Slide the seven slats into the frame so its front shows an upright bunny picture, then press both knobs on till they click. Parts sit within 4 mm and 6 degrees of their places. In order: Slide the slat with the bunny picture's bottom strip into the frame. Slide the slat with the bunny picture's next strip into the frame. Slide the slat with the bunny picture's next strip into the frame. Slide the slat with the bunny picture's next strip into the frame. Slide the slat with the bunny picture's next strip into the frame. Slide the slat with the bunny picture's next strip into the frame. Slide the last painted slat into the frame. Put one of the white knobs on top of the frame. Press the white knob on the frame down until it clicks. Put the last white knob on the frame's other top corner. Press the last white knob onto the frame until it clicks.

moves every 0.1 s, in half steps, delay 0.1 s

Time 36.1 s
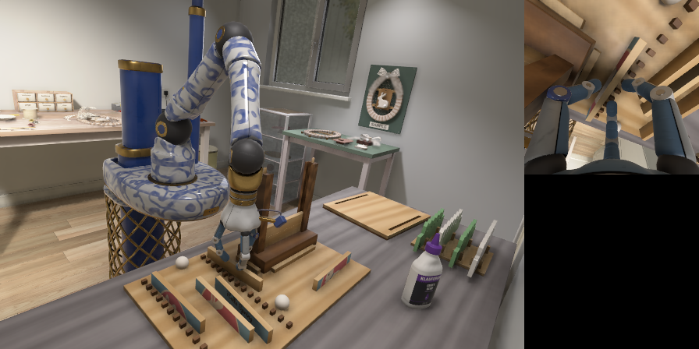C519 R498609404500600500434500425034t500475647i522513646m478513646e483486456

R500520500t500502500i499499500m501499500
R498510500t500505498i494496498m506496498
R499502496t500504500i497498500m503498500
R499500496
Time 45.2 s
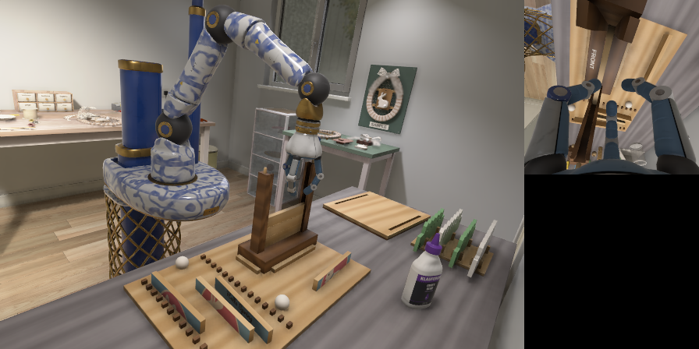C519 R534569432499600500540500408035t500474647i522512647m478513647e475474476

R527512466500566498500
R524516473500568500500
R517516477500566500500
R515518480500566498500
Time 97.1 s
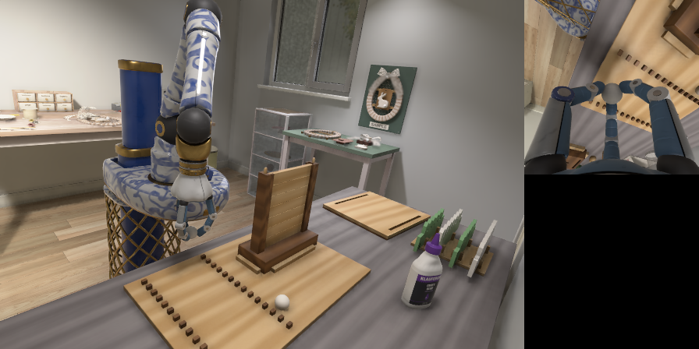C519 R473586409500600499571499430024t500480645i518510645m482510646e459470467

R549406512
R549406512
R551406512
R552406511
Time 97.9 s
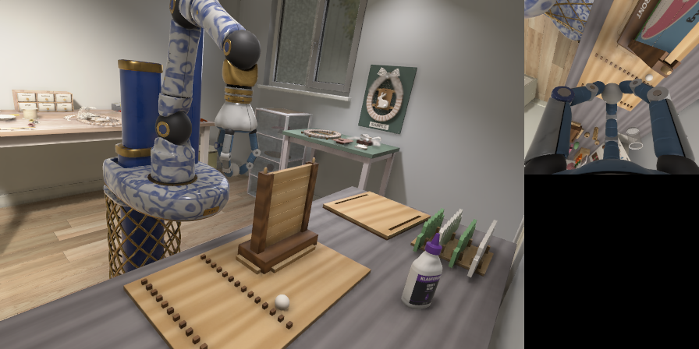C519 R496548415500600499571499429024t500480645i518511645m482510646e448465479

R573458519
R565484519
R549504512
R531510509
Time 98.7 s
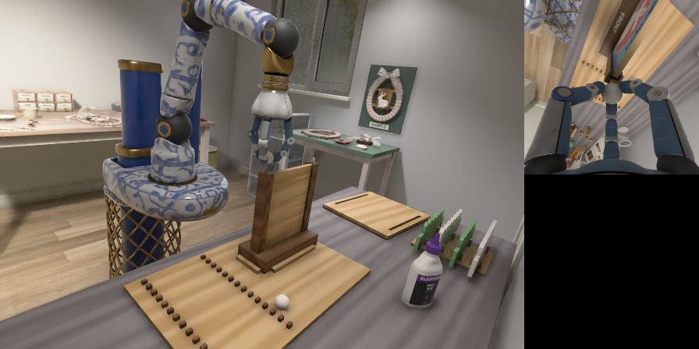C519 R509546418500600500571500429024t500480645i518511645m482510646e455467478

hold
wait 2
R500506500
R501514498502498500500
R501518498
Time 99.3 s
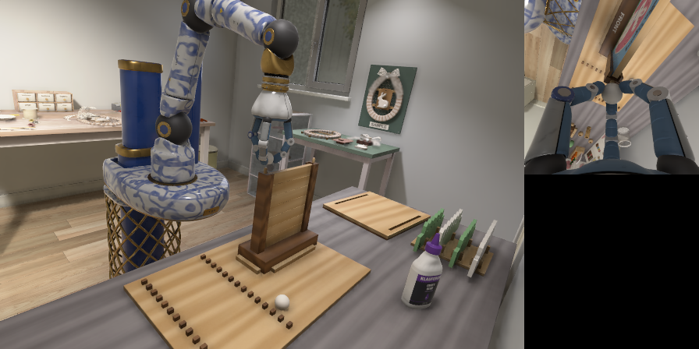C519 R510547418500600500571500430024t500480645i518511645m482510646e456467477

R500516500
R500514502
R500512500
R500508500
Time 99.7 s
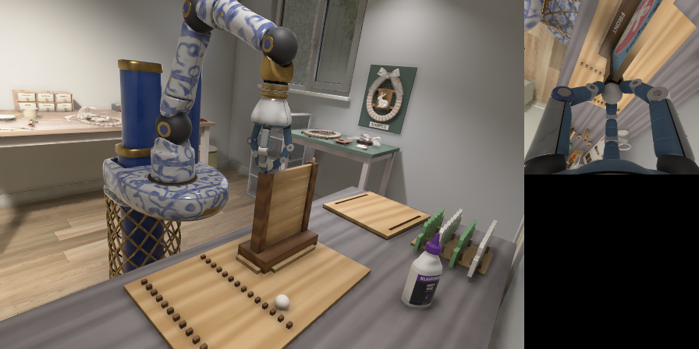C519 R510551418500600501571500430024t500480645i518510645m482510646e457467477

hold
hold
Rt500514494i482489490m519490490
Rt500505498i494496497m507497497
Rt500499500i501500500m499500500
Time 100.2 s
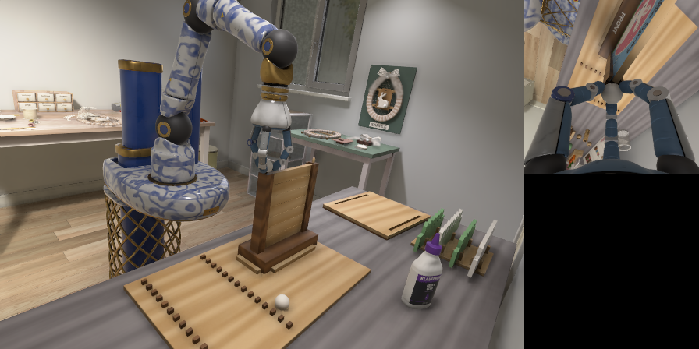C519 R510551418500600500571500430025t500480646i518510645m482510646e457467477

Rt500499500i501501500m499500500
Rt500499500i501501500m499501500
Rt500498500i501501500m499501500
Rt500497500i502501500m498501500
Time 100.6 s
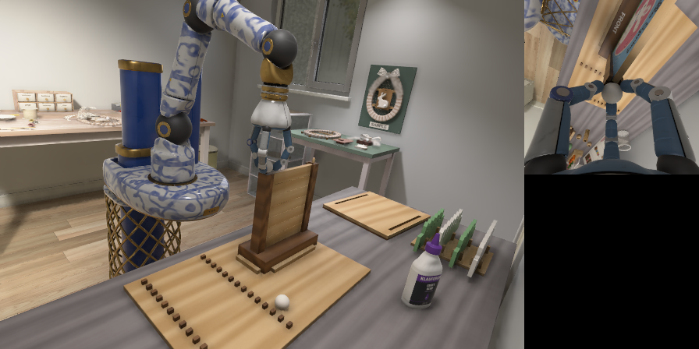C519 R510551418500600500571500430030t500478646i520512646m480511646e457467477

hold
Rt500498500m498501500
Rt500498500i501501500m498501500
Ri502501500m498501500
R500498500
R500494500t500501501i499499501m502499501
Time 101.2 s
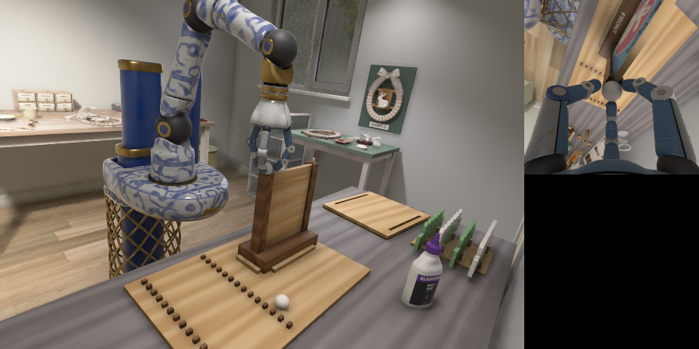C519 R510551418500600500571500430037t500474646i523513646m477513646e457467477

R500482498t500507501i493496501m507496501
R500474498t500511500i490494500m510494500
R498476500t500505499i497498499m503499499
R500482500t500508497i490494495m511494495
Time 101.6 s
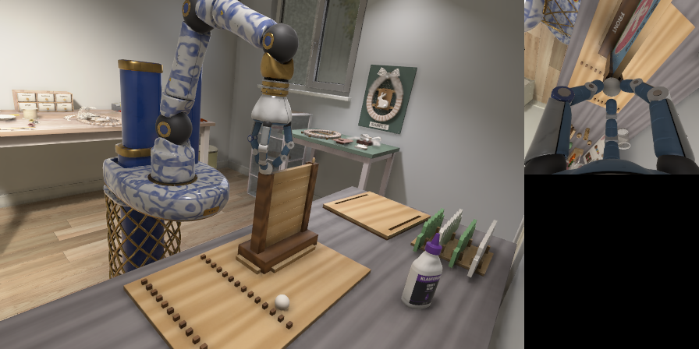C519 R510547418500600500571500430020t500482646i516509646m484509647e456467477

R500488500t500502500i498499500m503499500
R500494500t500502501i498499501m502499501
R500500500t500501502i500500502m500500502
R500504500t500508497i490494495m510494495
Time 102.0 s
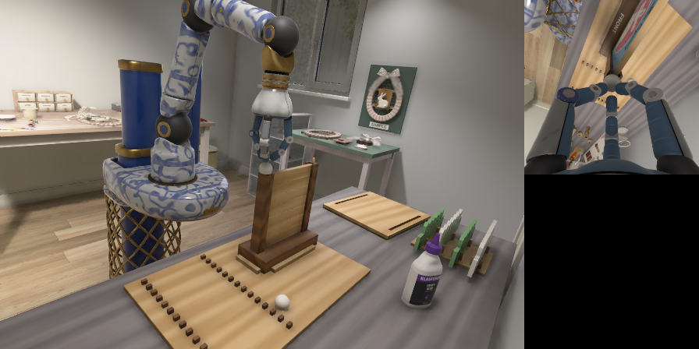C519 R510545418500600500571500430013t500485647i513508646m488507647e456467477

R500508500t500501500i499499500m501500500
R500512500m498501501
R500512500
R500512500
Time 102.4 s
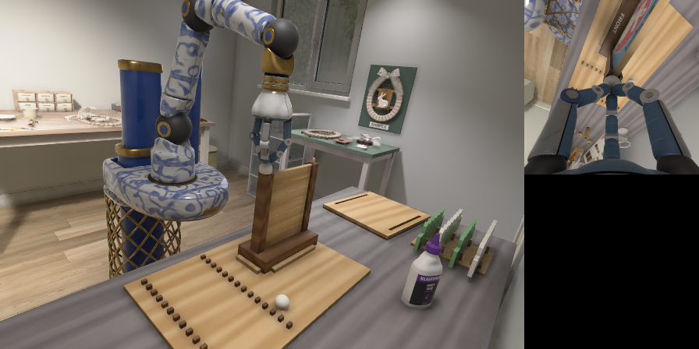C519 R510547418500600500571500430009t500487646i511506646m490506646e456467477

R500514500i501501501
R500516500
R500520500e509502504
R500524500
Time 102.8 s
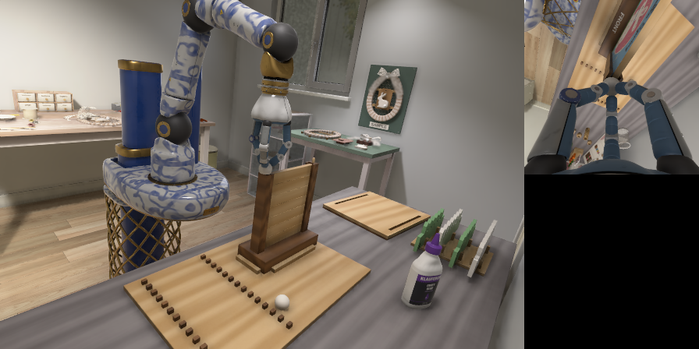C519 R510548418501600500571500430013t500487646i513508647m487508647e457467477

Rt500499501i498499500
R500520500
R500512500t500503499i493496497m506496497
R500504500i494497498m505497498
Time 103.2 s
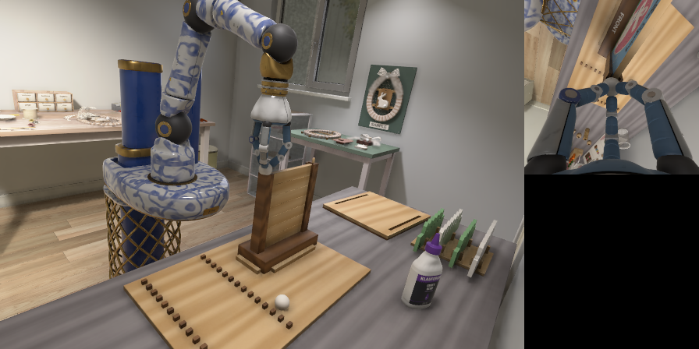C519 R510548418501600500571500430013t500487646i513508647m487508646e457467478

R500498500t500501500i498499499m502499499
R500494500t500499500i501500500m499500500
R500494500t500498500i502501500m498501500
Rt500497500i503502500m497502500
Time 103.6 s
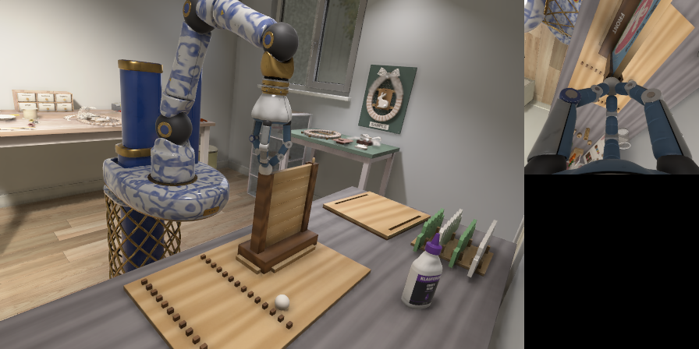C519 R510547418500600500571500430012t500487646i513507646m488507646e457467478

Rt500492500i507504500m493504500
R500502500t500488500i510505500m490506500
R500506500
R500510500t500494501
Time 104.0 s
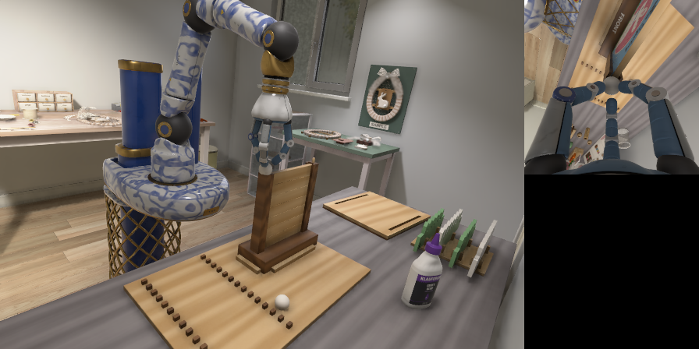C519 R510548418500600500571500430031t500476646i521512646m480512646e457467478

R500514498
R500516498
R500516500
R500514500
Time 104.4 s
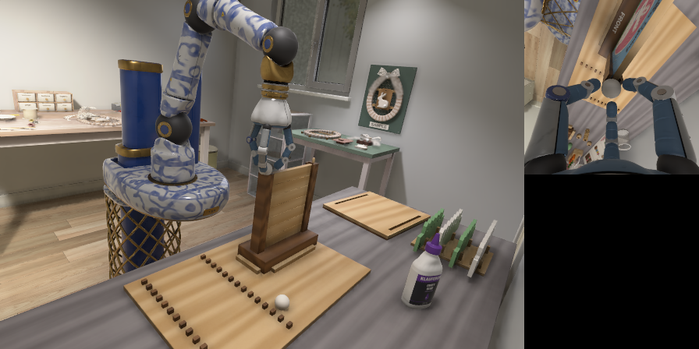C519 R510551418500600501571500430038t500473647i524513646m476514646e458467477

R500508500
hold
hold
Rt500503500i498499500m502499500
Rt500509500i493496500m506496500
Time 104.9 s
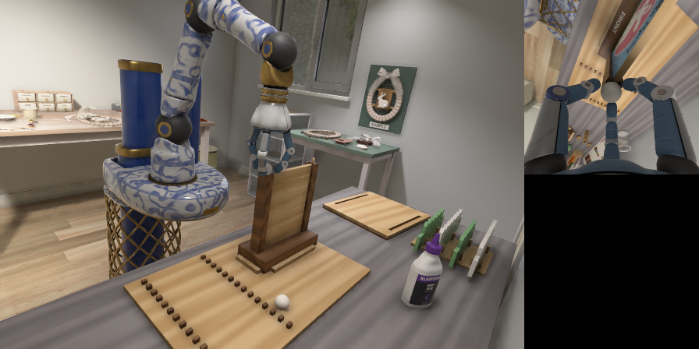C519 R510552418500600500571500430038t500473647i524513646m476514646e458467477

Rt500511500i490495500m510494500
Rt500503500i496498500
Rt500503499i498499499m501500500
Rt500505497i495497497m503498497
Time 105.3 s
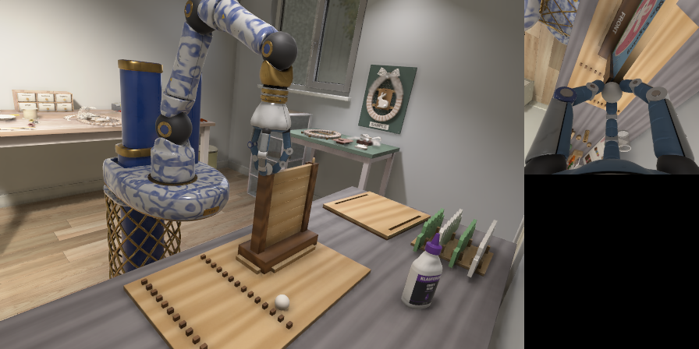C519 R510552418500600500571500430027t500479647i519511647m481511646e458467477

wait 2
R500498500
R500496500
R500492500
R500490500
R500488500
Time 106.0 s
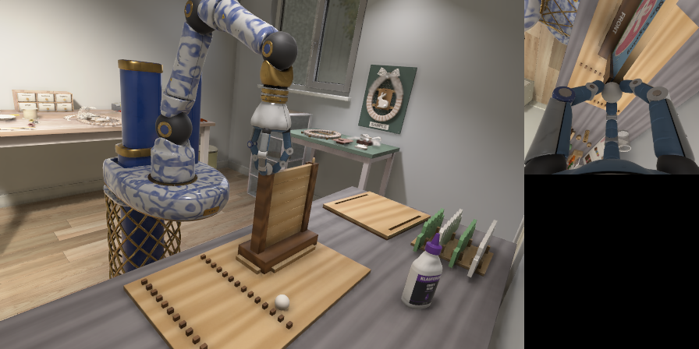C519 R510551418500600500571500430026t500479647i519511647m481511646e458467477

R500492498
Rt500503499m504498499
Ri497498499
Rm502499499
hold
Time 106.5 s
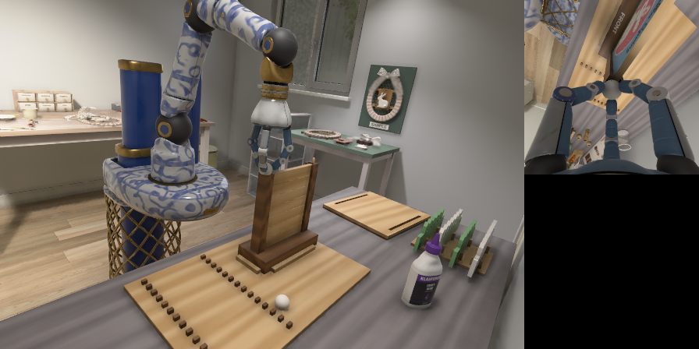C519 R510550418500600500571500430026t500479647i519510647m482510646e457467478

hold
Rt500502500i498499500m501499500
Rt500499500i501500500m500500501
Rm499500500
Rt500498500i501501500m499501500
Rt500498500i502501500m498501500
Rt500497500i503502500m497502500
Rt500493500i505503500m494503500
Ri504503500m495503500
hold
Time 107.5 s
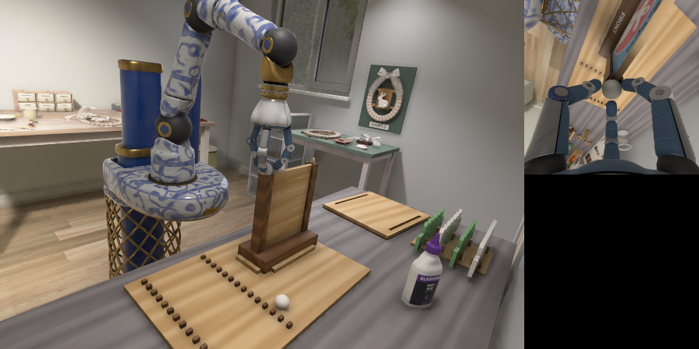C519 R510550418500600500571500430038t500472647i524513647m476513646e457467477

hold
R500494500i501501500
R500486500
R500474498500498500500
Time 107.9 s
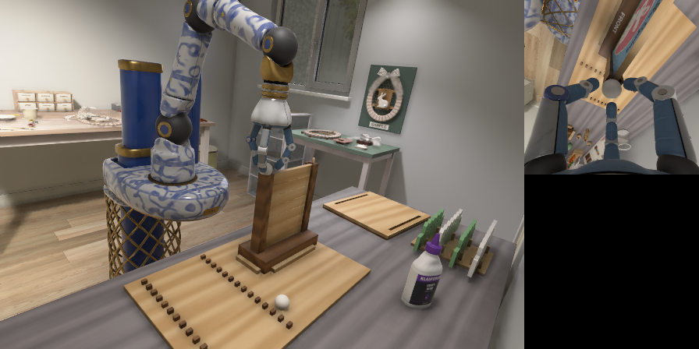C519 R510549418500600500571500430042t500471647i525514647m475514646e457467478

R501458489500494500500
R508464467500486500500
R517492438500472500500
R525530421500470500500
